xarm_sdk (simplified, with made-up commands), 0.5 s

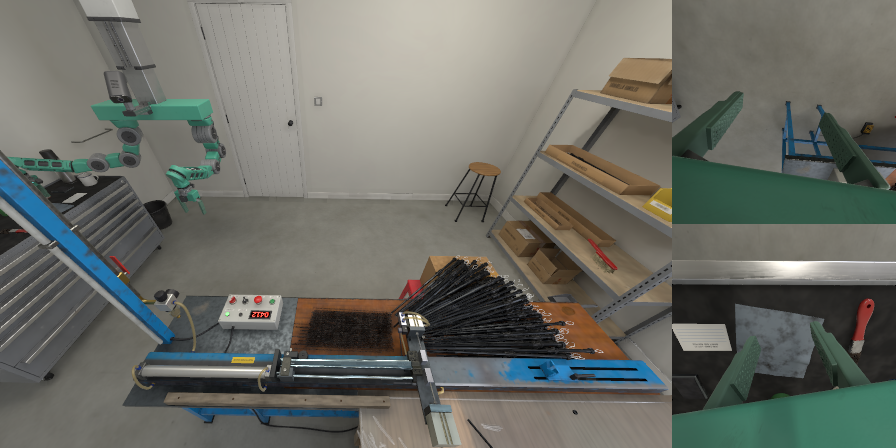R 258 -782 966, 0 1 -100, 98 19 0, 66. L 440 239 974, 0 0 -100, 20 98 0, 104. Base. Camera 1558 1010 1782, -77 5 -64, 5 100 1
right.set_servo_cartesian([257.7, -781.8, 965.7, 179.8, -0.3, 101.1])
right.set_gripper_position(541)
left.set_servo_cartesian([439.9, 239.4, 973.9, 180.0, 0.1, 168.5])
left.set_gripper_position(850)
base.move(0.0, 0.0, 0.0)

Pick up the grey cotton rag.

right.set_servo_cartesian([235.6, -796.7, 964.4, 179.8, 0.1, 98.8])
left.set_servo_cartesian([440.1, 239.3, 973.9, 179.9, 0.1, 168.5])
base.move(-0.1, -0.1, 0.0)
